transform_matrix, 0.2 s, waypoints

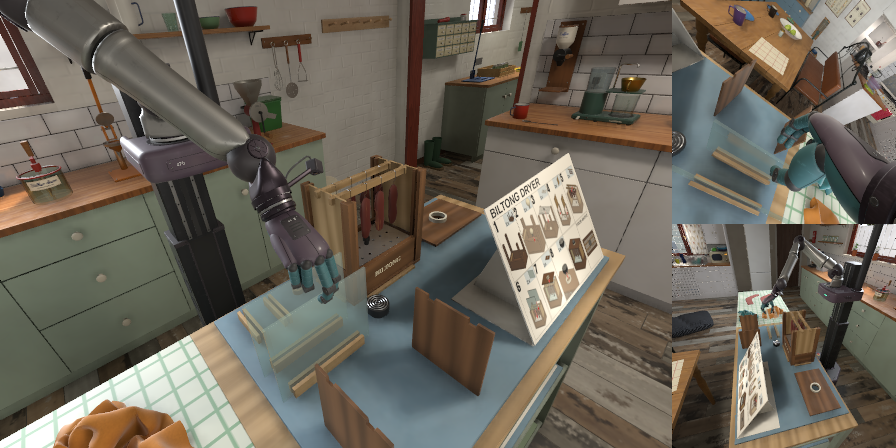R 606 14 226, 0 0 -100, 100 0 0, 36, tips 15 21 124, 24 72 125, 6 72 125, -10 40 66, -21 39 60. Base. Camera 969 -214 597, -68 53 -51, 65 76 -8
matrix: -0.001 1.000 0.002 0.606 1.000 0.001 0.001 0.014 0.001 0.002 -1.000 0.226; gripper: 0.036; thumb: 0.015 0.021 0.124; index: 0.024 0.072 0.125; middle: 0.006 0.072 0.125; ring: -0.010 0.040 0.066; little: -0.021 0.039 0.060
base: 0.000 0.000 0.000

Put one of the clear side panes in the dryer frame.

matrix: 0.001 1.000 0.004 0.606 1.000 -0.001 0.001 0.014 0.001 0.004 -1.000 0.211; gripper: 0.027; thumb: 0.015 0.025 0.124; index: 0.024 0.068 0.125; middle: 0.006 0.067 0.125
